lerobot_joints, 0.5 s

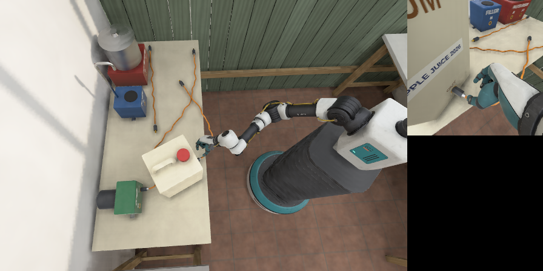R joints 4 42 93 8 -73 110, 468 -554 909, 51 9 -86, -4 -99 -13, 22, tips 15 21 124, 15 73 125, 6 43 74, -10 40 66, -21 39 59. Torso joints 396. Base. Camera 702 -328 2021, -26 -24 -93, -70 71 2
{"j1.pos": 4.0, "j2.pos": 41.9, "j3.pos": 93.0, "j4.pos": 7.9, "j5.pos": -73.2, "j6.pos": 110.1, "grip.pos": 23, "thumb_x.pos": 14.9, "thumb_y.pos": 21.1, "thumb_z.pos": 124.2, "index_x.pos": 15.2, "index_y.pos": 73.0, "index_z.pos": 125.2, "middle_x.pos": 6.0, "middle_y.pos": 43.4, "middle_z.pos": 74.1, "ring_x.pos": -9.7, "ring_y.pos": 40.3, "ring_z.pos": 65.6, "little_x.pos": -21.4, "little_y.pos": 39.1, "little_z.pos": 59.4, "t1.pos": 396.1, "forward.pos": 0.0, "left.pos": 0.0, "turn_left.pos": 0.0}

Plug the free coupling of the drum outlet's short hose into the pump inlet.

{"j1.pos": -1.7, "j2.pos": 61.0, "j3.pos": 92.8, "j4.pos": 43.7, "j5.pos": -70.3, "j6.pos": 65.2, "grip.pos": 23, "thumb_x.pos": 14.7, "thumb_y.pos": 21.0, "thumb_z.pos": 124.2, "index_x.pos": 15.0, "index_y.pos": 72.1, "index_z.pos": 125.1, "middle_x.pos": 6.0, "middle_y.pos": 43.4, "middle_z.pos": 74.2, "ring_x.pos": -9.7, "ring_y.pos": 40.3, "ring_z.pos": 65.2, "little_x.pos": -21.2, "little_y.pos": 39.1, "little_z.pos": 58.8, "t1.pos": 396.1, "forward.pos": 0.0, "left.pos": 0.0, "turn_left.pos": 0.0}
